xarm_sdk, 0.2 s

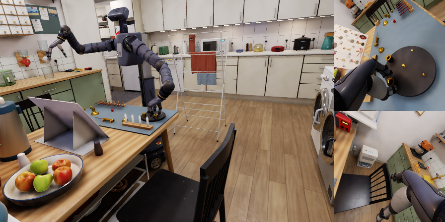R 608 -60 1187, 0 0 -100, 100 0 0, 96, tips 15 -12 123, 21 106 124, 4 106 125, -13 107 122, -28 104 102. L 179 694 798, 0 1 -100, -75 66 0, 17, tips 18 -28 124, 25 -61 126, 6 -59 125, -10 -41 56, -22 -41 51. Base. Camera 717 1753 1270, -48 -80 -35, -84 53 -7
right.set_servo_cartesian([607.7, -60.1, 1186.6, -180.0, 0.0, 90.0])
right.set_gripper_position(850)
right.move_thumb(14.9, -12.1, 123.1)
right.move_index(21.1, 105.6, 124.2)
right.move_middle(4.0, 106.3, 125.3)
right.move_ring(-12.5, 106.7, 121.6)
right.move_little(-28.2, 104.4, 102.2)
left.set_servo_cartesian([179.0, 694.2, 797.6, 179.9, 0.4, -131.6])
left.set_gripper_position(151)
left.move_thumb(17.9, -28.3, 124.1)
left.move_index(24.6, -61.4, 126.4)
left.move_middle(6.0, -59.4, 124.9)
left.move_ring(-9.7, -41.5, 56.4)
left.move_little(-21.7, -41.3, 51.4)
base.move(0.0, 0.0, 0.0)

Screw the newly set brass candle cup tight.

right.set_servo_cartesian([607.3, -60.0, 1186.8, -179.9, 0.0, 90.0])
right.move_thumb(14.9, -12.0, 123.1)
left.set_servo_cartesian([175.6, 693.7, 797.8, 180.0, -0.3, -157.0])
left.set_gripper_position(17)
left.move_thumb(15.4, -40.1, 120.8)
left.move_index(22.5, -50.7, 122.8)
left.move_middle(6.1, -54.4, 122.8)
left.move_ring(-10.2, -42.4, 55.8)
left.move_little(-21.4, -41.3, 51.5)
base.move(0.1, 0.0, 0.0)
